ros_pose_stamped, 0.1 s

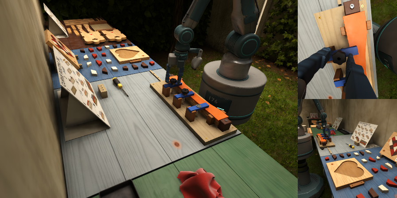R 290 -194 105, 0 0 -100, -61 79 0, 45. Base. Camera 1054 260 597, -62 -53 -58, -66 75 3
pose: {position: {x: 0.2897, y: -0.1940, z: 0.1052}, orientation: {x: -0.325, y: 0.946, z: 0.000, w: 0.001}}
gripper: {position: 0.0451}
base: {forward: 0.0000, left: 0.0000, turn_left: 0.000}

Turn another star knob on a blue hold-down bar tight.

pose: {position: {x: 0.2829, y: -0.2028, z: 0.1051}, orientation: {x: -0.573, y: 0.820, z: -0.002, w: -0.003}}
base: {forward: 0.0001, left: 0.0001, turn_left: 0.000}
